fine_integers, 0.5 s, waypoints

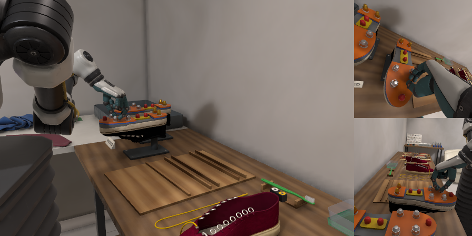R 571 -236 173, 1 0 -100, -4 -100 0, 5, tips 24 42 121, 23 62 125, 7 62 125, -10 41 62, -21 40 56. Base. Camera -496 -360 418, 97 -9 -24, -10 -100 -1
57054,-23561,17305,31375,-612,211,527,2395,4181,12098,2325,6222,12466,654,6194,12467,-1029,4096,6178,-2145,3960,5581,0,0,0

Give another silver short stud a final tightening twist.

56774,-23410,17104,31424,-372,66,2270,1460,2777,12502,2330,6449,12571,676,6527,12481,-1026,4095,6533,-2166,3957,5886,-5,10,3
